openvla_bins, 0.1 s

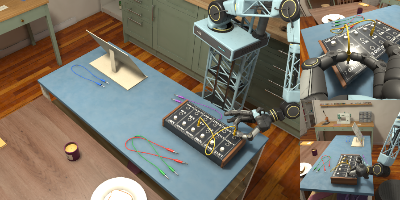R 423 152 1570, -90 39 18, -16 -68 71, 5, tips 0 -18 158, 30 94 176, 0 10 160, -30 94 176. Base. Camera 1325, 0 -71 -70

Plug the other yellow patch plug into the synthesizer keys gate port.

128 130 129 128 128 128 0 128 128 128 128 128 128 128 128 128 128 128 128 128 128 128
